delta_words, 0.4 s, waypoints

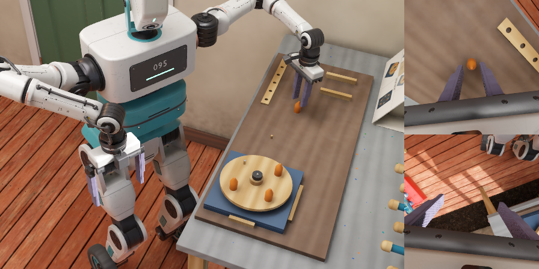R -187 1132 982, 0 100 0, 79 0 61, 128. L 400 1237 1523, 0 100 0, -48 0 88, 39. Base. Camera 1312, 3 68 73, 100 -4 0

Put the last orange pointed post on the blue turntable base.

R right 0 L down 32 tipaway 0 close 13 B500500500
